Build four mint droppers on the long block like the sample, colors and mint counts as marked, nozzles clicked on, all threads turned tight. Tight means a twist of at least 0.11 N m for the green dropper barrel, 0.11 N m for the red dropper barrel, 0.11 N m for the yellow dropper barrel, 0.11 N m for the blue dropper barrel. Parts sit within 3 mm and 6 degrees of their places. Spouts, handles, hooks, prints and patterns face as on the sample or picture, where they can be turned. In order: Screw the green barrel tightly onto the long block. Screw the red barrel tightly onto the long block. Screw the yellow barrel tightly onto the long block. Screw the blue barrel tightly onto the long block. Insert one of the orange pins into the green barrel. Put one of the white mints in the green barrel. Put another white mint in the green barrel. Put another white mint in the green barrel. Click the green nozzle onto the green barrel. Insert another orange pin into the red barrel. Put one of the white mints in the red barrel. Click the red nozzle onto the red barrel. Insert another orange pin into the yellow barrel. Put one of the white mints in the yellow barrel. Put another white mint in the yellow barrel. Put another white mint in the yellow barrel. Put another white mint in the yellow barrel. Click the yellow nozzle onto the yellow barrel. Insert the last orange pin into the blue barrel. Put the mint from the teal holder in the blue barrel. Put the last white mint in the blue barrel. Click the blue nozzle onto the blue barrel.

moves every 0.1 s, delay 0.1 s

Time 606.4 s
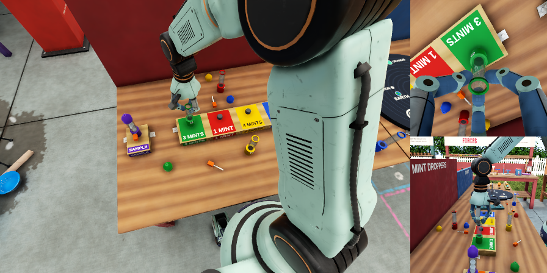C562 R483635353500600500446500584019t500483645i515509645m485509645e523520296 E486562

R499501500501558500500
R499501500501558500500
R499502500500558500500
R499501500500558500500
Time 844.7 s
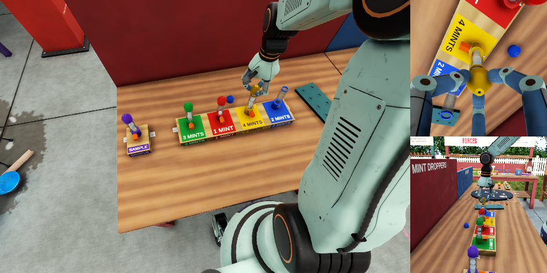C562 R546627368499600506474494597026t500480645i518511645m481511645e547514294 E486562

hold
hold
R500505501497500500500
R500510501494500500500
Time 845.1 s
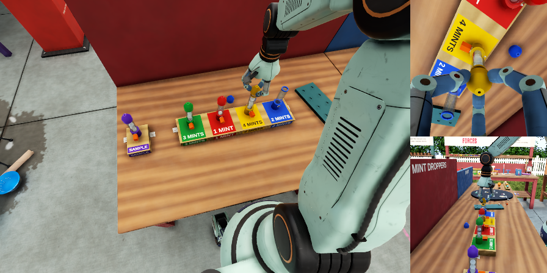C562 R546627367500600505474495597026t500480645i518511645m481511645e547514294 E486562

R500511501
R500509500
R500505500
hold
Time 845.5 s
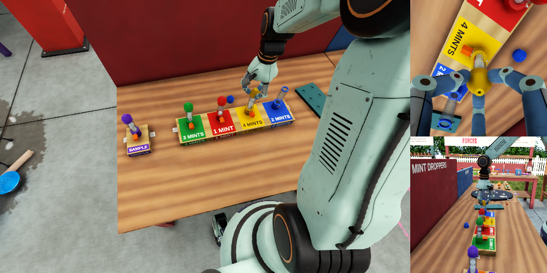C562 R546631367500600500474500597026t500480645i518511645m481511645e547516298 E486562

Rt500528483i466479474
R500501500
R500501500
R500504500
R500507500
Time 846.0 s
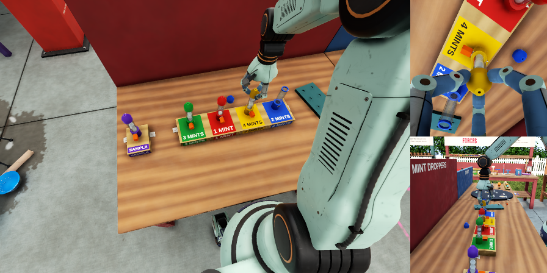C562 R546632367500600500474500597026t500480645i519511645m481511645e547517298 E486562

R500509500
R500510500
R500507500
hold
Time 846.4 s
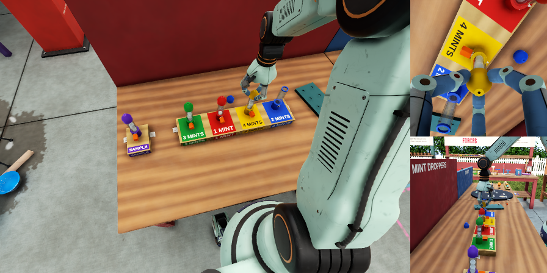C562 R546634368500600500474500597026t500480645i519511645m481511645e547517299 E486562

R500507500
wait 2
R500503500
R500499500
R500499500
hold
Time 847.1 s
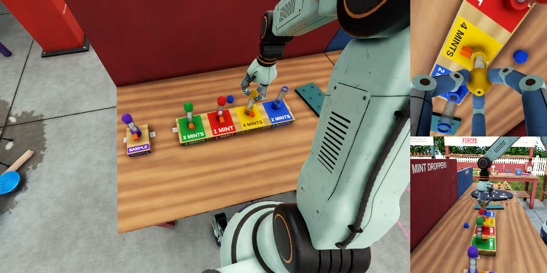C562 R546633367500600500474500597026t500480645i519511645m481511645e547517299 E486562

hold
Rt500515493i480489490m519489490
R500500500t500499500i499500500m501500500
Rt500498500i502501500m499501500
Rt500497500i503502500m497502500
Rt500492500i506503500m494504500
R500499500t500491501i507504501m492504501
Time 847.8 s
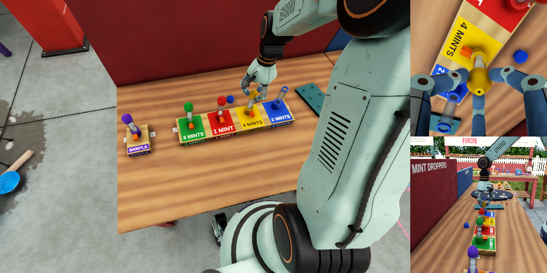C562 R546633367500600500474500597032t500477646i521512645m479512645e547517299 E486562

R500490500m495503501
R501479500500499500500t500503501i497499501m502499501
R510472498500496500500t500504500i497498500
R523470496500493500500t500505500i496498500m504498500
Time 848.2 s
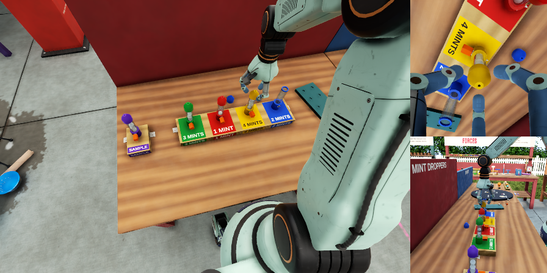C562 R546629367500600500474500597045t500469647i526515646m473516646e547516296 E486562

R541480492500489501500t500501500i499499500m502499500
R556493489500487501500t500508497i490494496m509494496
R563503488500486501500t500502500i498499500m502498500
R563509489500486501500t500508497i490494496m510494496
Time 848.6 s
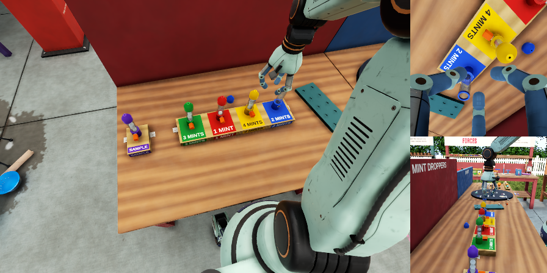C562 R562620364498600501460499591033t500475646i521512646m479513646e552512291 E486562

R563513488500486500500t500497501i502501501m498502501
R562515488500486500500t500497502i503502502m497502502
R562517489500485500500t500496502
R562518489501485500500
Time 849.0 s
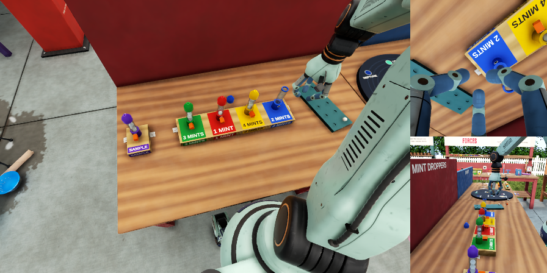C562 R590625359496600501441497581028t500477646i518511645m481511645e562514293 E486562

R561519489501486500500
R561520488501486500500
R560521489501486500500
R560522489501486500500
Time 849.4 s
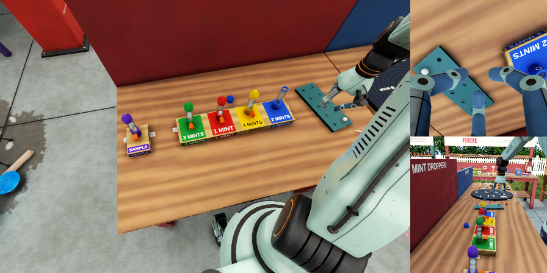C562 R617633354495600501425495566032t500476647i521512647m479512647e576521298 E486562

R560522489501486500500
R560523489501486500500
R560523489501486500500
R559523489501486500500
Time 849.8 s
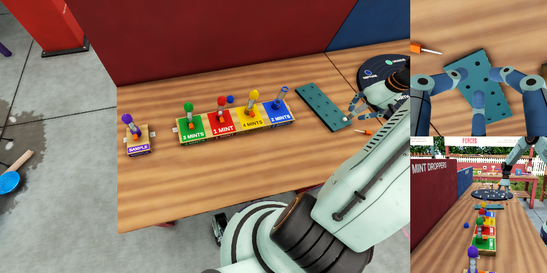C562 R643642349493600501413493548032t500476647i521512647m479512647e594532301 E486562

R553521490501487499500
R544518493501490499500
R530513495501493500500
R517508497501496500500
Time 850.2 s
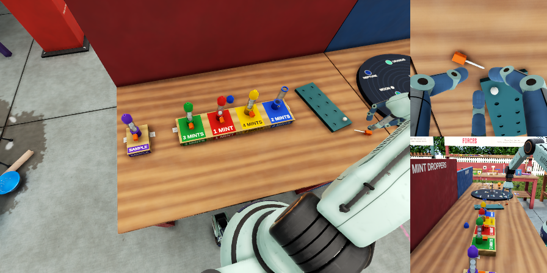C562 R666651345492600501405492530032t500476647i521512647m479512647e609546301 E486562

R507503499
R502501500
R500500500500500499500
hold
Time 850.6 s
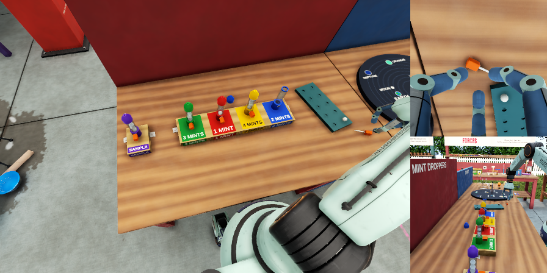C562 R671653344492600502404492527032t500476647i521512647m479512647e613549301 E486562

R500501500
R503507501
R506515502
R506524502
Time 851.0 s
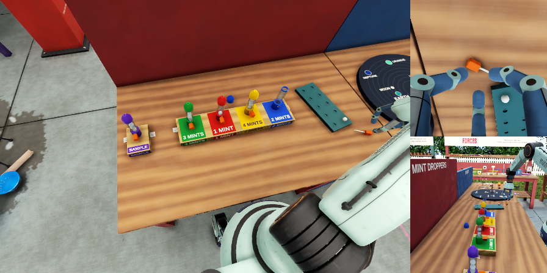C562 R672654345493600502404492527032t500476647i521512647m479512647e613550301 E486562

R503528502
R501522501
R500514500t500506500i495497500m504497500
R499507500t500510500
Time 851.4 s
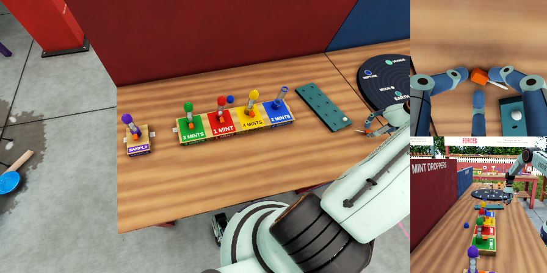C562 R673665345492600502404492527032t500476647i521512647m479512647e616557303 E486562

R499503500t500505500i495497500m505497500
R500501500t500505500i495497500m505497500
Rt500501500i498499500m503499500
Rt500505498i495497497m505497497
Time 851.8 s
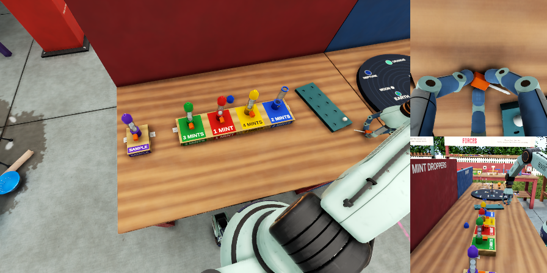C562 R673667345493600502404492527019t500483647i515509647m484509647e616558303 E486562

Rt500509496i489494494m510494494
Rt500512494i485492491m514492491
Ri486492492
R500499500m513493493
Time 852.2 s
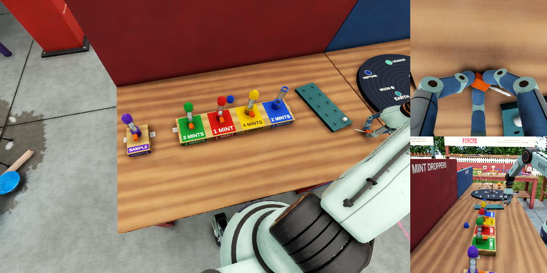C562 R673667345493600502404492527014t500486646i513508646m486508646e616558303 E486562

R498494500500501500500
R493488500500503500500
R476485501500508500500
R459485502499513499500
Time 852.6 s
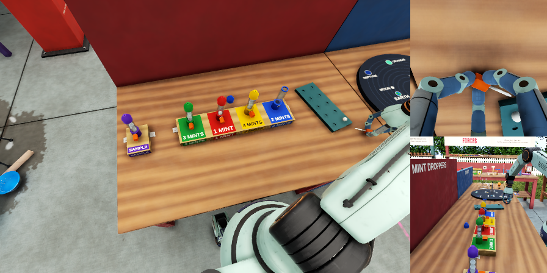C562 R672664345493600502405492529013t500487646i513507646m486507645e615556303 E486562

R447487503499516499500
R440489503499519500500
R438492503499520500500
R438493503499520500500
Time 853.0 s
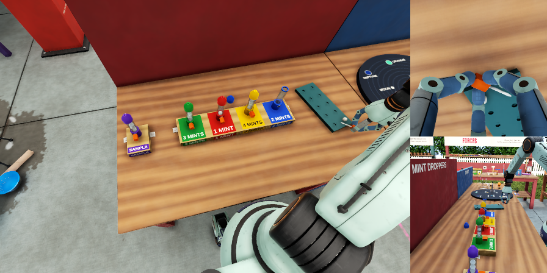C562 R650659346495600503414494551013t500487646i513507646m486507645e601540304 E486562

R438493503499519500500
R437494504500519500500
R437495505500520500500
R437496505500520500500
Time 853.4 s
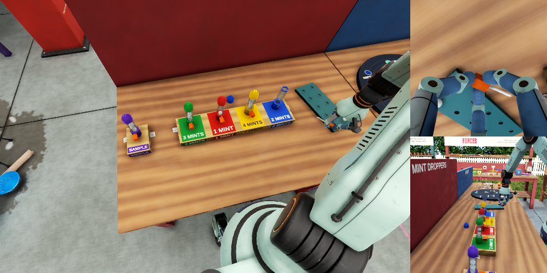C562 R623656348497600504433495574013t500487646i513507646m486507645e585528303 E486562

R438496505500519501500
R439497506500519501500
R442499508500519500500
R449500509500517500500
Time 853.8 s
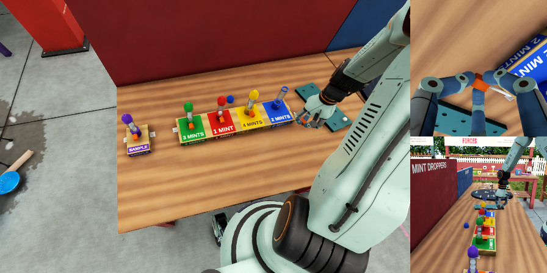C562 R595654350498600504457495590013t500487646i513507646m486507645e570522302 E486562

R465502510500512501500
R482503510500506501500
R493503507
R498501502500501501500
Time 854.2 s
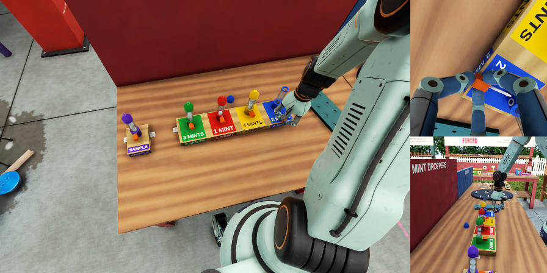C562 R579655354500600504474496597013t500487646i513507646m486507645e562521304 E486562

hold
hold
R501500501i486493493m513494494
R503500501
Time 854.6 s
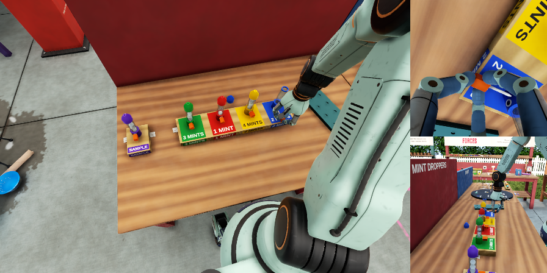C562 R579655354499600504475495597013t500487646i513507646m486507645e562522304 E486562

R504500501
R505500502
R505500503
R505501503
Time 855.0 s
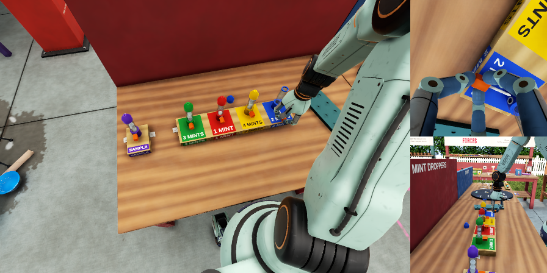C562 R580655355499600504475495597013t500487646i513508646m486508646e563522305 E486562

R504501503
R502500505
R501500506
R499500505
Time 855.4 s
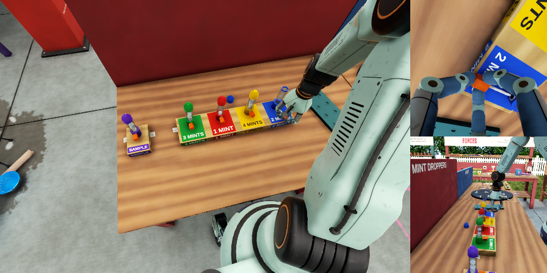C562 R582655357499600504475495597013t500487646i513508646m486508646e563523306 E486562

R498500505
R499500506
R499500506
R499500506
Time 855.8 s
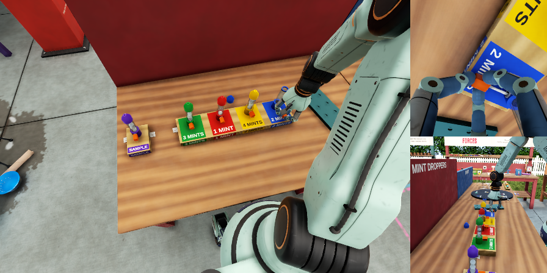C562 R581655359499600504475495597013t500487646i513507646m486508646e563524307 E486562

R499500505
R498500505
R498500506
R499501506
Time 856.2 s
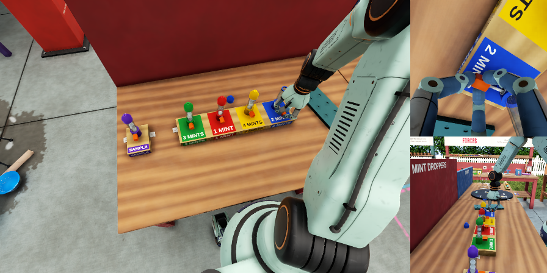C562 R581655361499600504475495597013t500487646i513507646m487508646e563525308 E486562

R499501506
R499500506
R499500506
R499500505i486494492
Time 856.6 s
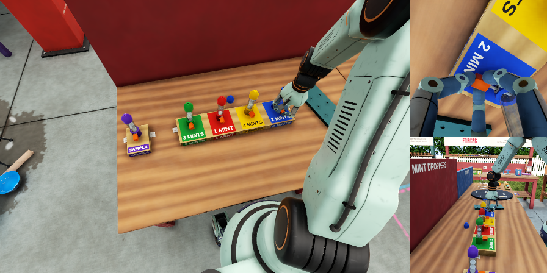C562 R580655364499600504475495597013t500487646i513507646m487508646e563526309 E486562

R499500505
R499500505
R499500505
R499500504
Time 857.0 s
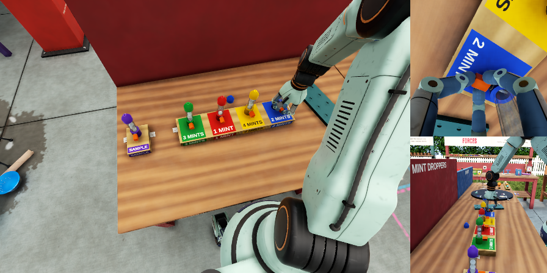C562 R580655366499600504475495597013t500487646i513507646m487508646e563526310 E486562

R500501503
hold
R500500501
Ri485495493
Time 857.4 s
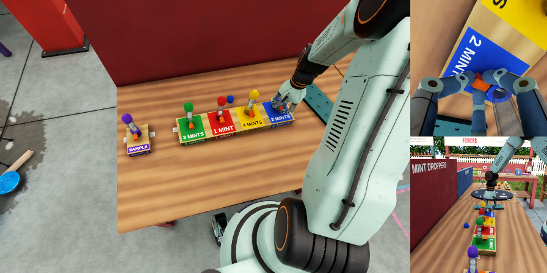C562 R579655367499600504475495597013t500486646i513507646m487508646e563527311 E486562

hold
Rt500508496i488497494m509495495
Rt500503499i496499499m503498499
R500499502t500499500i501500500m499501500
Rt500497500i503501500m497502500
R500498500t500496500i504503500m496503500
R501492498t500493500i506505500m494504500
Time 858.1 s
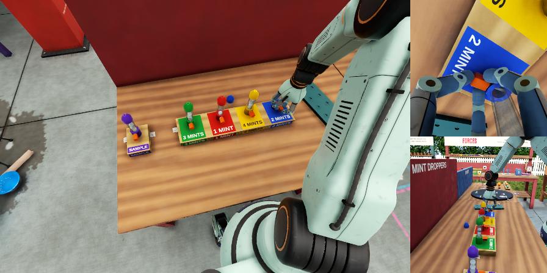C562 R579655368499600504475495597019t500483646i516507646m485509646e562527311 E486562

R503485495i504504500m496502500
R512480492
R525479491499501500500
R541486492
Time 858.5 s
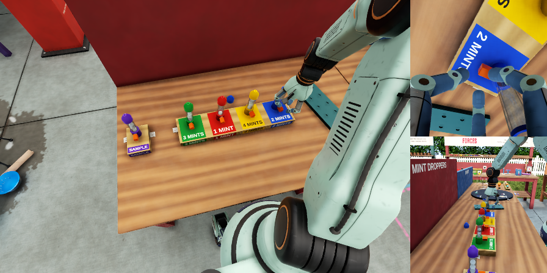C562 R583648365499600505475495597030t500477646i520512646m480511646e563523307 E486562

R554494494499500499500
R559501495498500499500
R561505496
R559508496
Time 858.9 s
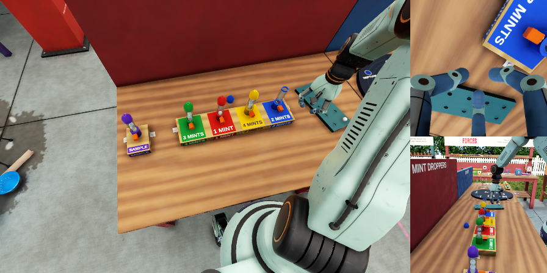C562 R607646362499600503476497597030t500477646i520512646m480511646e572525305 E486562

R559510496499500499500
R559511497
R557512498499500499500
R552511498499500499500
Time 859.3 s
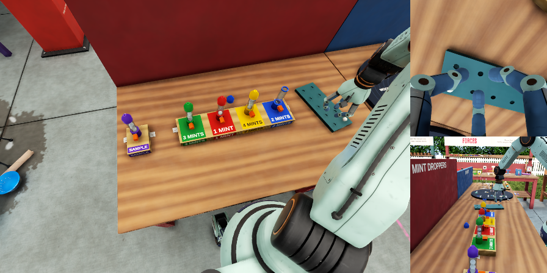C562 R633650361499600501476499597030t500477646i520512646m480511646e586533308 E486562

R544510498
R529507499
R516504500500500499500
R507501500
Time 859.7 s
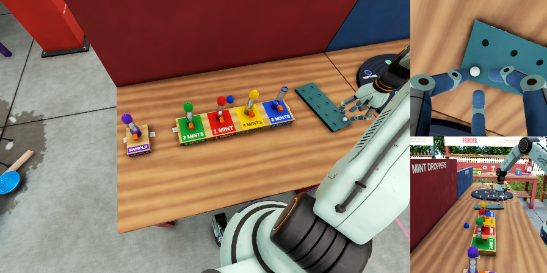C562 R649654360500600500476499597030t500477646i520512646m480511646e597543309 E486562

R502501500
hold
hold
R500511501
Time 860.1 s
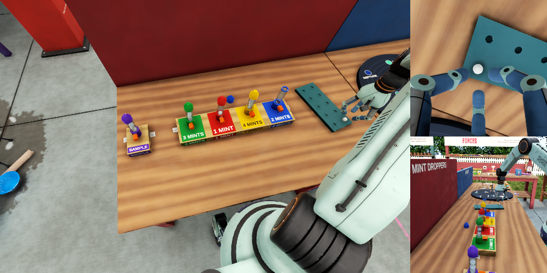C562 R650654360500600500476500597030t500477646i520512646m480511646e599544310 E486562

R501521501
R501523501499500500500
R501517500t500505500i496498500m504498500
R500510500t500502500i499500500m501500500
